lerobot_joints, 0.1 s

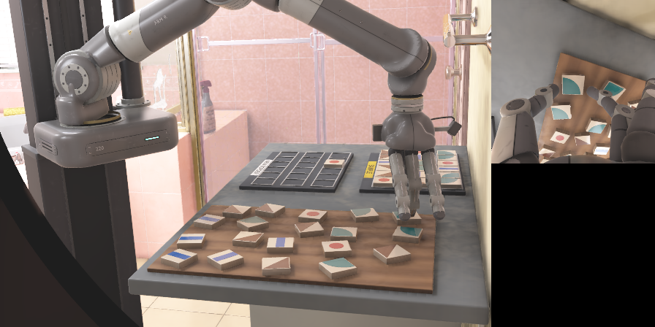R joints -41 56 -13 64 -9 72 45, 642 398 53, 1 -1 -100, 81 -59 2, 51, tips 0 -38 176, 30 125 157, 0 36 178, -30 124 157. Torso joints 713. Base. Camera 1471 -527 472, -80 53 -26, 57 82 -6
{"j1.pos": -41.4, "j2.pos": 56.1, "j3.pos": -12.6, "j4.pos": 63.7, "j5.pos": -9.2, "j6.pos": 71.9, "j7.pos": 45.1, "grip.pos": 34, "thumb_x.pos": 0.0, "thumb_y.pos": -38.3, "thumb_z.pos": 176.0, "index_x.pos": 30.3, "index_y.pos": 124.5, "index_z.pos": 157.1, "middle_x.pos": 0.0, "middle_y.pos": 36.3, "middle_z.pos": 178.4, "ring_x.pos": -30.3, "ring_y.pos": 124.3, "ring_z.pos": 156.8, "t1.pos": 713.5, "forward.pos": 0.0, "left.pos": 0.0, "turn_left.pos": 0.0}

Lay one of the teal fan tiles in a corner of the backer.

{"j1.pos": -41.3, "j2.pos": 56.8, "j3.pos": -12.4, "j4.pos": 63.8, "j5.pos": -8.9, "j6.pos": 70.8, "j7.pos": 45.0, "grip.pos": 34, "thumb_x.pos": 0.0, "thumb_y.pos": -38.6, "thumb_z.pos": 176.0, "index_x.pos": 30.3, "index_y.pos": 124.9, "index_z.pos": 157.4, "middle_x.pos": 0.0, "middle_y.pos": 36.9, "middle_z.pos": 178.4, "ring_x.pos": -30.3, "ring_y.pos": 124.8, "ring_z.pos": 156.6, "t1.pos": 713.4, "forward.pos": 0.0, "left.pos": 0.0, "turn_left.pos": 0.0}
